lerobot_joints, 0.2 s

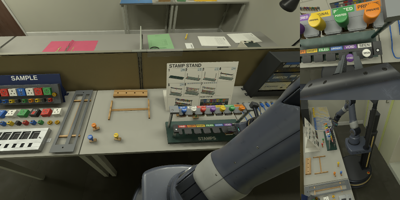R joints 61 25 112 37 41 81, 312 -275 125, 41 7 -91, 17 -99 0, 22. Torso joints 416. Head -3 50. Camera 17 149 717, 64 -3 -77, -5 -100 0
{"j1.pos": 61.0, "j2.pos": 24.6, "j3.pos": 112.4, "j4.pos": 37.2, "j5.pos": 40.5, "j6.pos": 81.1, "grip.pos": 20, "t1.pos": 415.8, "pan.pos": -2.9, "tilt.pos": 49.9}

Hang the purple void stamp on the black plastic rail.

{"j1.pos": 59.8, "j2.pos": 25.9, "j3.pos": 111.9, "j4.pos": 38.1, "j5.pos": 39.4, "j6.pos": 81.1, "grip.pos": 0, "t1.pos": 415.8, "pan.pos": -3.1, "tilt.pos": 50.0}
